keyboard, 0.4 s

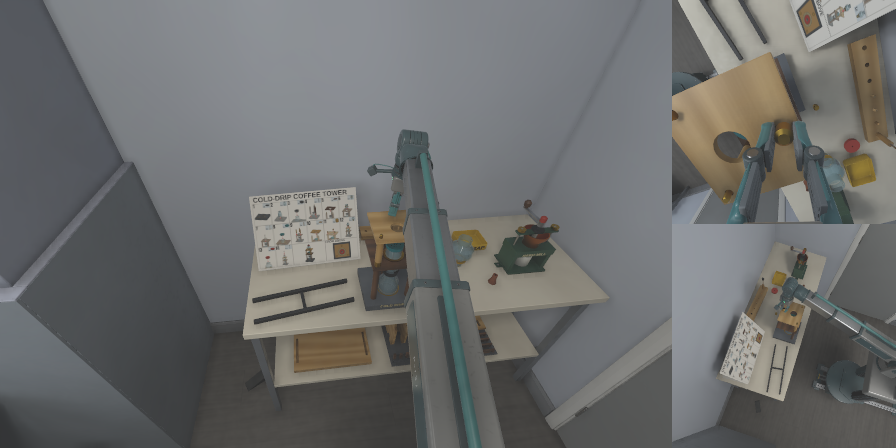R 185 580 774, -10 99 2, 23 0 97, 19. Camera 921, 0 64 77, 100 0 0

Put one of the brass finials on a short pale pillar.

> f1 x9
